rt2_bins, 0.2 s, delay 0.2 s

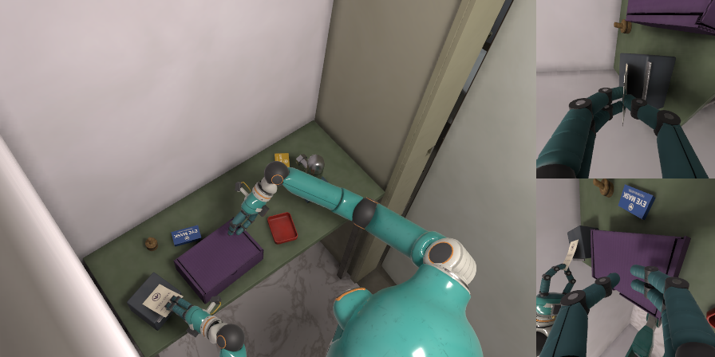R 581 -19 137, 12 64 -76, 7 -77 -63, 14, tips 0 -17 146, 12 15 146, -12 15 147. L 539 270 126, 88 11 -47, -46 -7 -88, 0, tips 0 4 144, 12 -8 146, -12 -7 146. Base. Camera 13 509 1660, 34 -41 -85, -73 -68 3

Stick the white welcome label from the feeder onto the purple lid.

0 128 128 128 128 128 128 226 128 128 128 128 128 128 128 128 128 129 109 139 128 128 123 255 128 128 128 128 128 128 128 128 128 128 128 128
